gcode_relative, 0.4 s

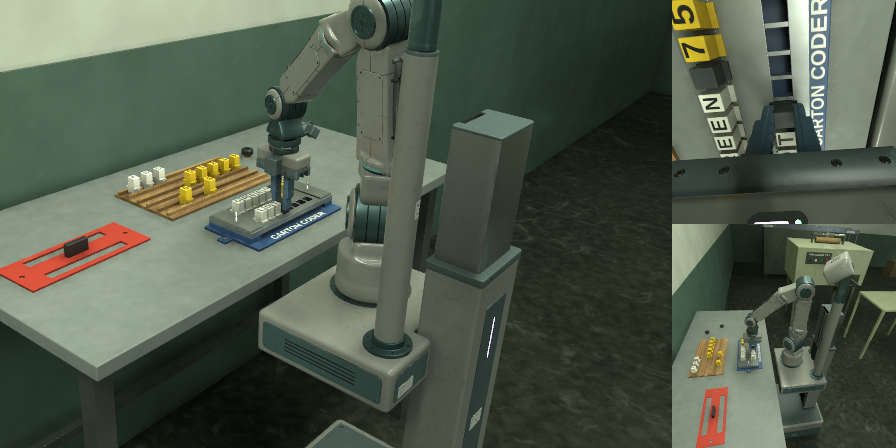R 323 -30 53, 1 0 -100, -100 -1 -1, 19. Base. Camera -621 1141 723, 51 -75 -43, -81 -59 7

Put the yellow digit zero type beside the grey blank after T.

G91 G1 X0.6 Y-0.1 Z6.4 A0.0 B0.0 C0.0 S35.7
